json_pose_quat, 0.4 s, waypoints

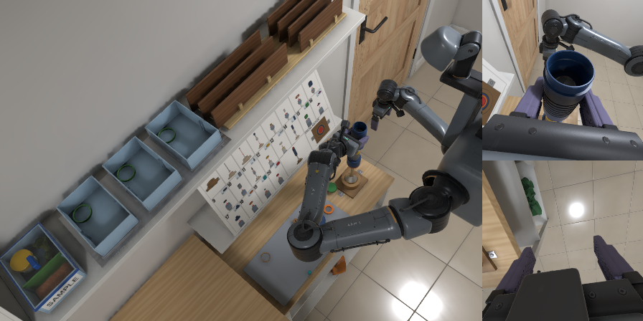R 451 -268 123, 0 0 -100, 0 -100 0, 94. L 397 23 392, 0 -86 -50, -100 0 0, 54. Base. Camera -17 803 1694, 45 -28 -85, -72 -67 -16
{"right": {"position": [0.451, -0.268, 0.123], "rotation": [0.000, 1.000, 0.000, 0.000], "gripper": 0.094}, "left": {"position": [0.397, 0.023, 0.392], "rotation": [0.352, 0.612, -0.615, 0.353], "gripper": 0.054}, "base": [0.000, 0.000, 0.000]}

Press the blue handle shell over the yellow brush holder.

{"left": {"position": [0.400, 0.025, 0.344], "rotation": [0.352, 0.612, -0.614, 0.353], "gripper": 0.044}}
